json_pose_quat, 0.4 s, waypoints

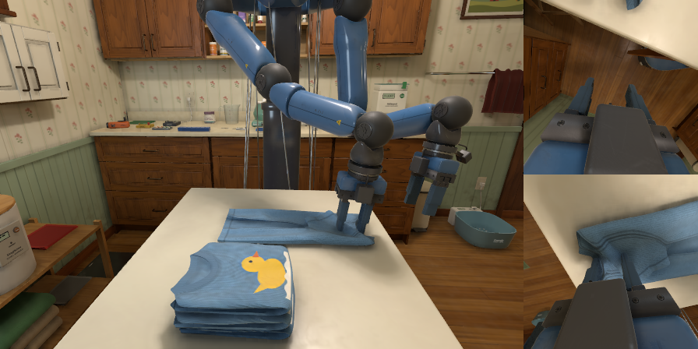R 497 180 857, 0 -11 -99, 2 -99 11, 38. L 428 357 884, 9 -17 -98, -98 -20 -5, 60. Base. Camera 1073 35 1180, -94 -10 -33, -10 99 -1
{"right": {"position": [0.497, 0.180, 0.857], "rotation": [0.054, 0.999, 0.008, -0.002], "gripper": 0.038}, "left": {"position": [0.428, 0.357, 0.884], "rotation": [0.038, 0.771, -0.630, 0.090], "gripper": 0.060}, "base": [0.000, 0.000, 0.000]}

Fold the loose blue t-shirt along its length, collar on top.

{"right": {"position": [0.497, 0.175, 0.854], "rotation": [0.066, 0.998, 0.008, -0.001], "gripper": 0.032}, "left": {"position": [0.428, 0.357, 0.883]}}
